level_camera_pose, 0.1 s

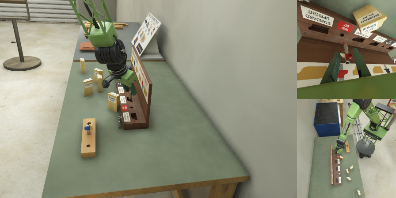R -42 490 914, 32 87 37, -75 -1 66, 36. Camera 601, 4 49 87, 100 -7 0
R489622479532587537425499566036

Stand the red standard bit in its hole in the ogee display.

R492629479530586541419501558027
